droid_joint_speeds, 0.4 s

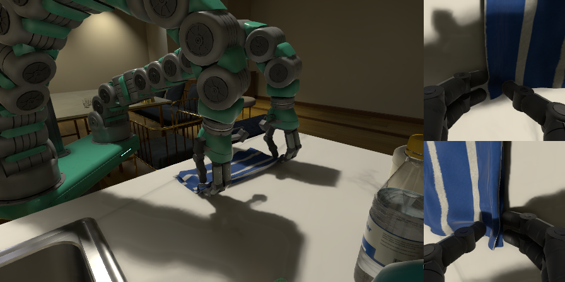R joints 14 12 -4 18 16 28 31, 596 -245 937, -20 20 -96, 68 -68 -28, 17, tips 0 -18 144, 12 16 146, -12 17 146. L joints -22 25 -2 -1 -6 37 -22, 776 -65 938, 6 10 -99, -71 70 3, 16, tips 0 17 145, 12 -15 146, -12 -16 146. Camera 693 -691 1211, -17 92 -35, 98 18 -2

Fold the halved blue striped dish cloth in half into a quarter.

[-0.01, -0.04, -0.05, 0.05, -0.02, -0.10, 0.01, 0.75, 0.000, 0.001, 0.001, 0.000, -0.003, 0.001, 0.000, -0.002, -0.001, 0.00, 0.02, 0.03, -0.04, 0.10, 0.01, -0.03, 0.76, 0.000, 0.000, 0.000, 0.000, -0.001, 0.000, 0.000, 0.005, 0.000]
